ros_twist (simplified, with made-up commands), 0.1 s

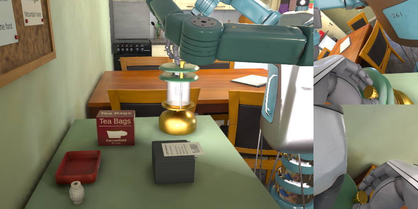R 488 -81 288, 1 -1 -100, 97 -24 1, 27, tips 15 26 124, 24 68 126, 6 68 125. L 451 30 288, -1 -1 -100, 49 87 -1, 27, tips 15 -26 124, 24 -68 125, 6 -68 126. Base. Camera 312 959 441, 23 -92 -32, -97 -24 0

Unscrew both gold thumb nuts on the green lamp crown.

right_twist: {linear: {x: 0.000, y: 0.000, z: 0.000}, angular: {x: 0.01, y: -0.05, z: -0.03}}
right_gripper: {position: 0.027}
right_thumb: {thumb_x: 0.000, thumb_y: 0.000, thumb_z: 0.000}
right_index: {index_x: 0.000, index_y: 0.000, index_z: 0.000}
right_middle: {middle_x: 0.000, middle_y: 0.000, middle_z: 0.000}
left_twist: {linear: {x: 0.000, y: 0.000, z: 0.000}, angular: {x: 0.00, y: 0.00, z: 0.00}}
left_gripper: {position: 0.027}
left_thumb: {thumb_x: 0.000, thumb_y: 0.000, thumb_z: 0.000}
left_index: {index_x: 0.000, index_y: 0.000, index_z: 0.000}
left_middle: {middle_x: 0.000, middle_y: 0.000, middle_z: 0.000}
cmd_vel: {linear: {x: 0.000, y: 0.000}, angular: {z: 0.00}}
